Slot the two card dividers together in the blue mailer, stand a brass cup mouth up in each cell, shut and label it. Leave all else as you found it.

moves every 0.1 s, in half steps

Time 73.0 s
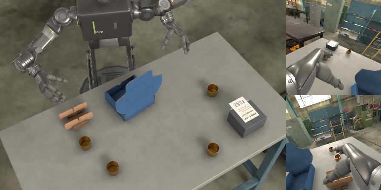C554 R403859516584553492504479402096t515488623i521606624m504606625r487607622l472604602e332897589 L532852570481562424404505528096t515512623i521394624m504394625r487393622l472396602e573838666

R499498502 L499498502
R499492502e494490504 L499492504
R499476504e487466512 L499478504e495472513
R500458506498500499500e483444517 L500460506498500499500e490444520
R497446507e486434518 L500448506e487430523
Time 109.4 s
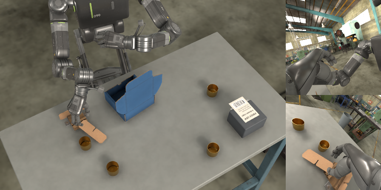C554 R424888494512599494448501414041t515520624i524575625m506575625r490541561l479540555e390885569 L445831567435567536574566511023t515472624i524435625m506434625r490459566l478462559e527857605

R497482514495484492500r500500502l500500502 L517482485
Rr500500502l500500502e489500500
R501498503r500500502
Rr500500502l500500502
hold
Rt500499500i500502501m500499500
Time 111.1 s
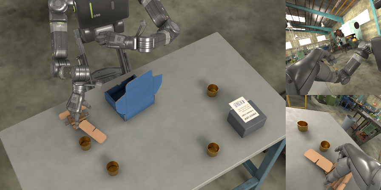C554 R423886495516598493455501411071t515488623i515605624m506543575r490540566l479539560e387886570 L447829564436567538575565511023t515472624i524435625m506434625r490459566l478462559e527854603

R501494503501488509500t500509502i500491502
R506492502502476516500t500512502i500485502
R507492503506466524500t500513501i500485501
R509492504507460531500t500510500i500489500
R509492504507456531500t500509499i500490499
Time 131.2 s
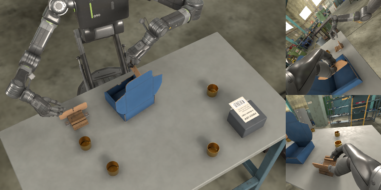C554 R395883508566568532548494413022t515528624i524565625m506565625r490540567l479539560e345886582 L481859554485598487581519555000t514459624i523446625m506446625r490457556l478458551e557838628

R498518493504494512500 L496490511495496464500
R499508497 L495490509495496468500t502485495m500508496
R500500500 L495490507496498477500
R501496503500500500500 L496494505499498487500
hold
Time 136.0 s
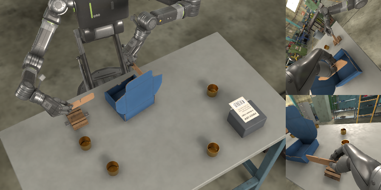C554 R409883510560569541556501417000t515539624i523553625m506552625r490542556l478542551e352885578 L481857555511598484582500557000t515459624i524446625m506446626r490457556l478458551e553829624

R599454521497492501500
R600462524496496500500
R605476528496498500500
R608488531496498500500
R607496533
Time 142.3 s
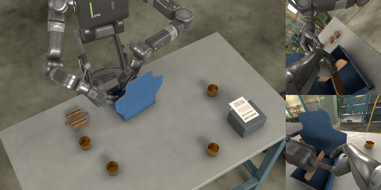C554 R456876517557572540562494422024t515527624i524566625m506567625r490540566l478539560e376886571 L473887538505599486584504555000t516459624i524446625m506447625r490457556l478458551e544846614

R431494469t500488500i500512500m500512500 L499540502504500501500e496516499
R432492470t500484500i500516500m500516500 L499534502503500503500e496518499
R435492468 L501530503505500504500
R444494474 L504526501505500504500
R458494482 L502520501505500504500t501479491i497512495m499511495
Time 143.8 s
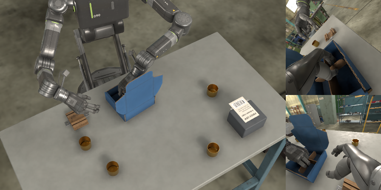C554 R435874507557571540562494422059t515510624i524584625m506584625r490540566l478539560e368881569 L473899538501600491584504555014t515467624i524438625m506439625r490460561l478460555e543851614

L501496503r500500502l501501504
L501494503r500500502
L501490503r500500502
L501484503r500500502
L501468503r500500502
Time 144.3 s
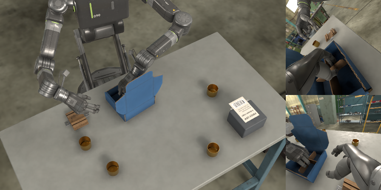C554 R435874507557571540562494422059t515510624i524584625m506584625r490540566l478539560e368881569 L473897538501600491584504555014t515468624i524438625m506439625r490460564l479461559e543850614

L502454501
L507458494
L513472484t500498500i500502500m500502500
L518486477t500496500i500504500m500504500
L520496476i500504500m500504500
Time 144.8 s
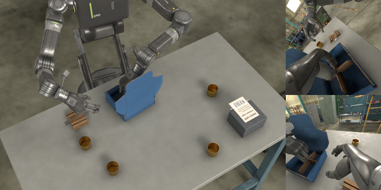C554 R435874507557571540562494422059t515510624i524584625m506584625r490540566l478539560e368881569 L475889536501600491584504555012t515467624i524440625m506440625r490460566l479461559e542847613

L512504485t500496500i499505500m500505500
L505508498t500496500i499505500m500505500
R500496504 L501512503500500500500i500505500m500505500
L501514503t500496500i500505500m500504500
L501516503t499496500
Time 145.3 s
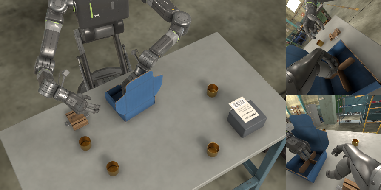C554 R435874507557571540562494422059t515510624i524584625m506584625r490540566l478539560e368881569 L477892533501600492584504555000t516460624i524448626m506448625r490460566l479461559e541849612

L501516503t499500500i500501500m500501500
L501518503t501492497i499505498m500505498r500500499l500500499e498502499
L501522503t502482493i497510496m499510495r500500497l500500498
L501522503t504472487i496515494m498515492l501500497
Lt504472486i496514493m498515491r500500497l501499497
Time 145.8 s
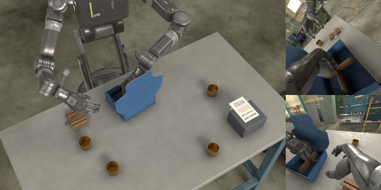C554 R435874508557571540562494422059t515510624i524584625m506584625r490540566l478539560e368881569 L476893533501600490584505555000t515456623i524452625m506451625r490460563l479461557e541849612

Li495512494r500500497
Lt504473486r500500497l501499498
Lr500500497l500500498
Ll500500498
L503510503r500499498l500500498
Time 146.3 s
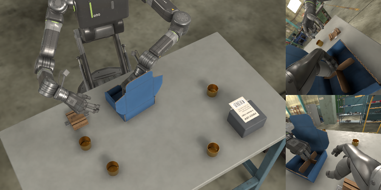C554 R435874508557571540562494422059t515510624i524584625m506584625r490540566l478539560e368881569 L476893533501600491584505555000t514456623i523452624m506451625r490460559l479460553e541849612

L501494503r500499498l500499498
L500476506t504478489i498508496m499509494r500499499l500500499
L499458513t502501499i501489502m500491500r500500502l500500502
L503444527t500525502i501472502m501477501r500501506l501501506
L505438543t500536502i500467500m501466501l500501505
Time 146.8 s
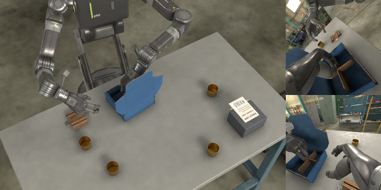C554 R435874507557571540562494422059t515510624i524584625m506584625r490540566l478539560e368881569 L477885536501600491584504555019t515468624i525433627m507435625r490460562l479461556e543845613

L507436550i499481499m500475500
L508436552i499489499r500500502l500500502
L508450542r500500502e521470519
L505474521t500502500m500499500l501500502
Lr500500502
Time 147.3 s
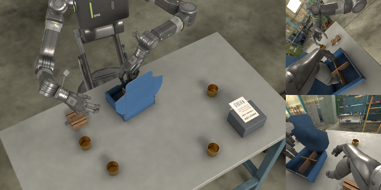C554 R435874507557571540562494422059t515510624i524584625m506584625r490540566l478539560e368881569 L478873545501600491584504555060t515491624i524416626m506416625r490460565l479461559e549839618

hold
hold
Lt500501500i500499500m500501500
Lt500505501i498494501m499511497
Lt500513500i495486500m498532479
Lt500517499i494484499m499537461
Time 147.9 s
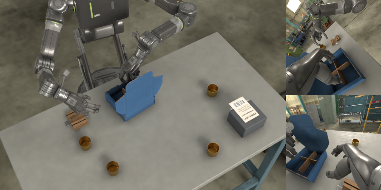C554 R435874507557571540562494422059t515510624i524584625m506584625r490540566l478539560e368881569 L478873545501600491584504555062t515497625i521408627m505432618r490460566l479461560e549839618

Lt500515498i494487497m501524458
Lm501508473
Li498497499m501501490
Lm501501496
hold
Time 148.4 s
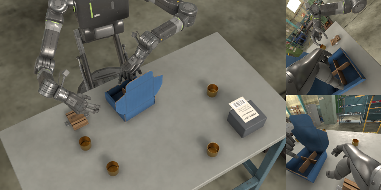C554 R435874507557571540562494422059t515510624i524584625m506584625r490540566l478539560e368881569 L478873545501600491584504555072t515512623i515394624m506456576r490460566l479461560e549839618

hold
Rt500499500i499502500m500499500
Rt500494501i497507501m499489498
Rt500487500i495514500m499468479
Rt500483499i494514499m500463461
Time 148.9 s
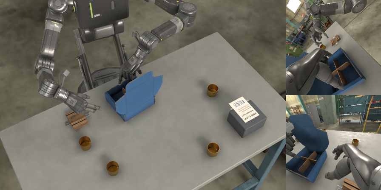C554 R435874507557571540562494422062t515500625i520595626m505559612r490540566l478539560e368881569 L478873545501600491584504555071t515512623i515394624m507457574r490460566l479461560e549839618

Rt500485498i494513498m500476457
Ri496508498m501492472
Rm501498491
Rm500500496
Rm500500498
R501498498497500503500t501505501i500495501 L514496508497496501500t500495501i500505501
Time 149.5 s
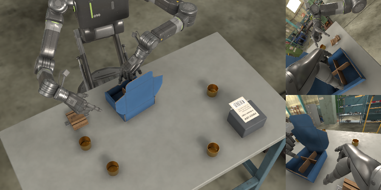C554 R435874507557571540562494422072t515488623i515606624m506544575r490540566l478539560e368881569 L478873545501600491584504555071t515512623i515394624m507457574r490460566l479461560e549839618

R497500490491496507500t501510502i500489502 L538492517495490502500t500490501i500511501
R496502481482494514500t500512501 L566490528494482504500t500487501i500509501
R497504475475492520500t500505500i500494500 L591490537495476507500t500494500i500506500
R497506473474490522500t500503500i500496500 L604494536497472507500t500495500i500505500
R494506470472490523500t499500500i500499500 L611500530499472508500t500494501i500509501r500499499l500500499e549504585
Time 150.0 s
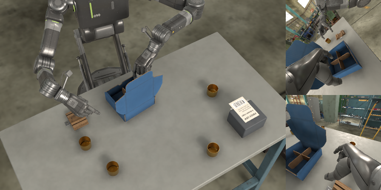C554 R434876502547582532567491426054t515500625i515594625m506544574r490540566l478539560e369876566 L493872550499599487575509566053t515499624i515407625m507457574r490460566l479461560e560840634

R493506469472490523500t500509501i500492501m500500499r500500499l501500499 L609506518502474507500t500498500i500502500r500499500l499500500e538504575
R493508469472490522500t500501500i500498500m501500500r500499500l501500500 L607512507503478508500l499500500e525508557
R493508469472490522500t500503500i500496500m500499500r500499500 L610520498504478506500l500500501e518510548
R494508470472490523500t501513500i501487500m500500498r500500498l500501498 L610520493505478504500l501500500
R494508470472490523500t500499500i500500499m499500500r500501500l500501500 L609522491507478505500
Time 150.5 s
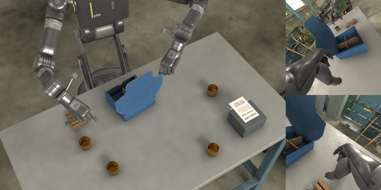C554 R432879493526596513575488435046t515504625i515588626m506543574r490540566l479539560e370870563 L522875553495599489557512581049t515497624i515410625m507457574r490459566l478461560e567842649

R494510470472490523500t500496499i500506499m500500501l500500501 L605524489507480505500
R494508470472490522500r500500501 L605524485507480505500
R494510472472490522500 L605524485509478505500
R492510471472490523500t500499500 L606522485509476504500
R492510471472490523500 L604522487509474504500e495498481
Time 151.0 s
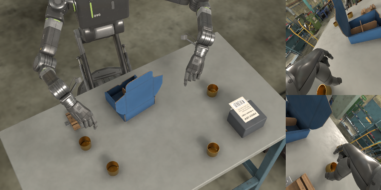C554 R430883483503599487584491447048t515503624i515590625m506543574r490540566l479539560e372867561 L553883549491600495538508592049t515497624i515410625m507457574r491459566l479461560e567845650

R492510471472490522500 L606520487509470504500e493494480
R492512471472490522500 L608516488509466504500
R492510471472490522500 L595510487510468502500
R492512471472490523500 L580506486506472500500
R493510474475492520500 L550504487503482499500
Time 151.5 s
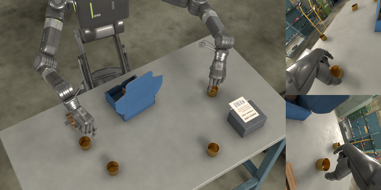C554 R427886474486592463590496457049t515503624i515590625m506543574r490540566l479539560e372867561 L579887546488599501511501599049t515497624i515410625m507457574r491459566l479461560e564844642

R493510478478494517500 L522500493
R494506487485496511500 L502496501501498498500
R495502496
hold
hold
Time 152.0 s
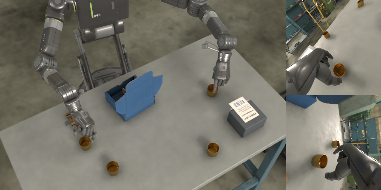C554 R426887470479585452591500460049t515503624i515590625m506543574r490540566l479539560e372868561 L582887545488599501508500600049t515497624i515410625m507457574r491459566l479461560e564844640

hold
hold
hold
R497498503 L496496500
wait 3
R499520502t500501500i500498500 L499520502t500499500i500502500
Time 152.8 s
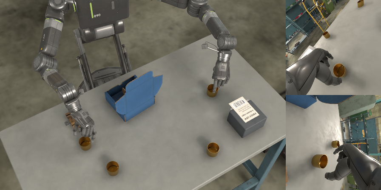C554 R426887470479585452591500460049t515503624i515590625m506543574r490540566l479539560e372868561 L582888545489599501508500600049t515497624i515410625m507457574r491459566l479461560e564844640

R499540502t500505500i500493500m500500499l500500499 L501540503t500495500i500507500m500500499r500500499l500500499
R501542503t500502500i500497500m500501500 L500542504t500498500i500503500m500499500r499500500l500500499
R499526502t500502500i500497500 L499526502t500497500i500504500
R499520504i500501500 L497520503t500499500i500499500m500500501l500500501
R497518503l500500501 L497516503
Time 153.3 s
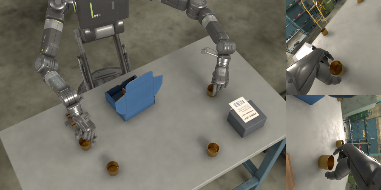C554 R426896470479585452591500460044t515506624i515586625m506544574r490540566l478539559e372872563 L582897545488599501508500600043t515493624i515414625m507456574r490459566l479461560e563848640

R497512501 L497510501
Rm500499500
hold
Rt500502500i500496500 Lt500498500i500504500
Rt500504500i500494500 Lt500496500i500506500
Rt500504500i500494500 Lt500496500i500506500
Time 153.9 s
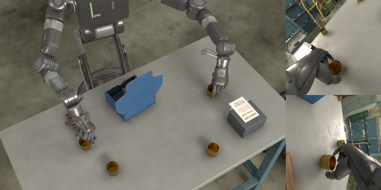C554 R426898470479586452591500460040t515508624i515583625m506543574r490540566l478539560e372873563 L582898545488599501508500600040t515491624i515417625m507457575r490459566l479461560e563849640

Rt500504500i500495500 Lt500496500i500505500
Rt500504500i500495500 Lt500496500i500505500
Ri500496500 Li500505500
Rt500499500i499500500 Li500503500m500500499l500500499
Rt500505500i500495500m500500499r500500499l501500499 Lt501492499i501508499m500500497r500500498l500500498
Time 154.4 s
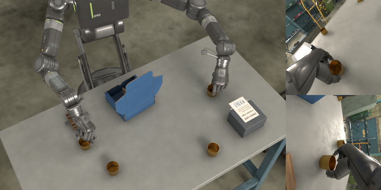C554 R426898470479585452591500460035t515511625i515578625m506543574r490540566l478539560e372873563 L582898545488599501508500600035t515489625i515422625m507457574r490459566l478461560e563848640

Rt501511499i501489499m500500497r500500497l501500497 Lt501486498i502513498r500500497l501500497
Rt501515498i502486498 Li501513498m500500497
Rm500500497r500500497l501500497 Lt500485499i501516498m500500497r500500497l501499497
Rt500516498i501484497m500500497r500500497l501501497 Lm500500497r500500497
Rt500515498m500500497r500500497 Lm500500497l500500498
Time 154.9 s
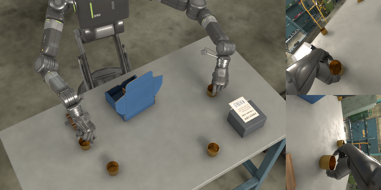C554 R426898470479585452591500460032t515513624i515577625m506543570r490540562l479539556e372873563 L582898545488599501508500600033t515488624i515423625m507456569r490460562l479460555e563848640

Rm500500497r500500497l500500498 Lt501484498m500500497r500499497l500500498
Rm500500497r500501497l500500498
R499494502 L499494504t502484498i501514498m500500497r500499497l500499498
R499482502m500500497r500501498l500501498 L499482504
R499468502 L497468501
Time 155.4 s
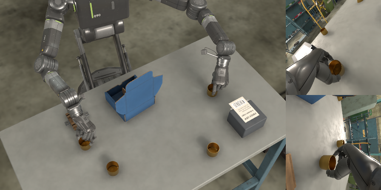C554 R426897470479586453591500460032t515513624i515576625m506543566r490541558l479540553e372872563 L582898545488599501508500600033t515487624i515423626m507456565r490459558l478459553e563848641

R497454503 L497454501i502515497m500499498r500499498l500499498
R492446505m500501498r499501499l500501499 L497448503
R471438521 L497462501e500478496
R446438541
R431438551m500501500r500501499
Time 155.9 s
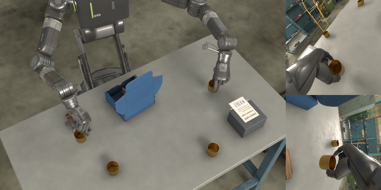C554 R421883474479585452591500460032t515513624i515576625m506544563r490542556l478542551e366869563 L583888545489599501508500600033t515487624i515423625m507455563r490458556l478458551e564844641

R429442552
R431440551
R433440551502502501500 L499496502
R442448544
R455460534
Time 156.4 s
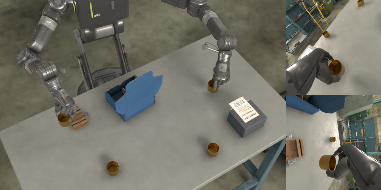C554 R404868486479585452591500459033t515513624i515576625m506545563r490543556l478542551e350866568 L582888545488599501508500600033t515487624i515423625m507455563r490458556l478458551e563844640

R473476520
hold
hold
R499498502
Rt499515498r500501500
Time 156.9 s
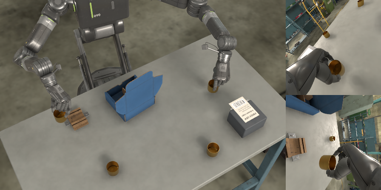C554 R401866488479586453591500459033t515513624i515576625m506545563r490543556l478542551e347865569 L582888545488599501508500600033t515487624i515423625m507455563r490458556l478458551e563844640

hold
L499496504
hold
hold
B500500501
B502497509
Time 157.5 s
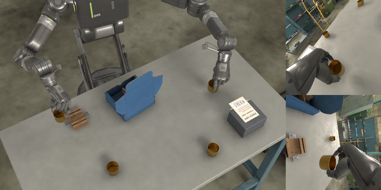C554 R401866489479586453591500459033t514513624i515576625m506545563r490543556l478542551e347865569 L582888545489599501508500600033t515487624i515423625m507455563r490458556l478458551e564844641

B505493524
B509488540
B513485554
B515482563
B516481566
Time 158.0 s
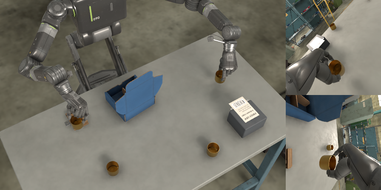C554 R425866478486586450597500474033t514513624i515576625m506545563r490543556l478542551e359865549 L595888563489599499492500600033t515487624i515423625m507455563r490458556l478458551e561844654

L499496504 B516481566
B515483561
B512485552
B508489537
B505494521
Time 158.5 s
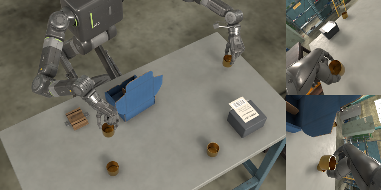C554 R458866469497586449600500495033t514513624i515576625m506545563r490543556l478542551e379865525 L607888588489599497471500596033t515487624i515423625m507455563r490458556l478458551e555844671

hold
R499496504498500499500
hold
hold
hold
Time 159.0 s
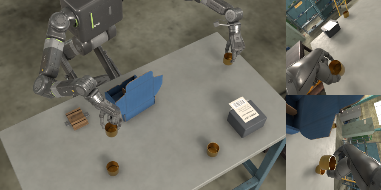C554 R460865470498585448600500496033t514513624i515576625m506545563r490543556l478542551e380865524 L607888590489599497470500595033t515487624i515423625m507455563r490458556l478458551e554844672

R483494515 L474496490501502498500
R468488533 L447492482503506499500
R452484548500502500500 L419488475503508497500
R444482556 L404484471503510497500
R440482561 L397482467503510497500
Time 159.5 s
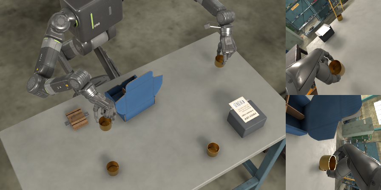C554 R451863478498585448600500495033t514513624i515576625m506545563r490543556l478542551e370865526 L592887585491600499475498597033t515487624i515423625m507455563r490458556l478458551e554843676

R441484559502502501500 L399480467503510499500e500486504
R451486550 L399480467502510501500e501484498
R462488537 L401478468502510501500
R479492522 L401478468500510500500
R492496510 L401476468500510500500
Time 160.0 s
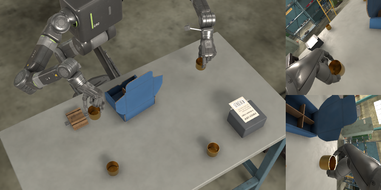C554 R440860489497585448600500494033t514513624i515576625m506545563r490543556l478542551e357862530 L566882576492600502484497599033t515487624i515423625m507455563r490458556l478458551e555840675

L402474466500510500500
L402472464499510502500e498484465
L403474467499510502500e497482463
L402476466499510502500e496486455
L402480466499510502500e495490453
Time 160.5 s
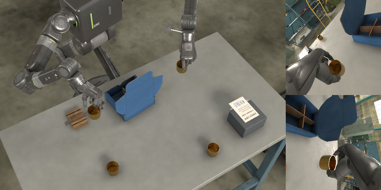C554 R440860489497586448600500494033t514513624i515576625m506545563r490543556l478542551e357862530 L541876566492600503493497600033t515487624i515423625m507455563r490458556l478458551e554837666

L399484467497510503500e492490450
L399486467497510503500
L400488470497508503500
L401496473499506502500
L398498471497506501500
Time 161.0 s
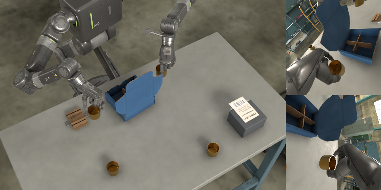C554 R440860489497586448600500494033t514513624i515576625m506545563r490543556l478542551e357862530 L514873557490599502501498600033t515487624i515423625m507455563r490458556l478458551e551835652

L398504471497506501500
L399508472499506502500e475494437
L399512472499506502500
L406512472497506501500
L417514476
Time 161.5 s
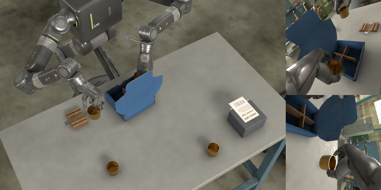C554 R440860489497586448600500494033t514513624i515576625m506545563r490543556l478542551e357862530 L487876548489599501506499600033t515487624i515423625m507455563r490458556l478458551e544835634

L438514483499502502500
L465508491499502502500
hold
hold
hold
